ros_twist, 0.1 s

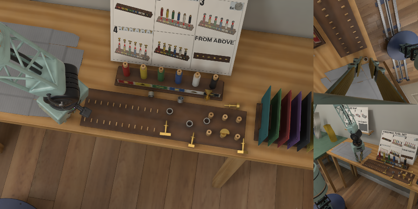R 533 -249 55, 7 21 -98, -93 36 1, 29. Base. Camera 216 -661 1278, 33 11 -94, 31 -95 0

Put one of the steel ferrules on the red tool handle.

twist: {linear: {x: 0.007, y: 0.011, z: -0.008}, angular: {x: 0.00, y: 0.00, z: 0.00}}
gripper: {position: 0.029}
cmd_vel: {linear: {x: 0.000, y: 0.000}, angular: {z: 0.00}}
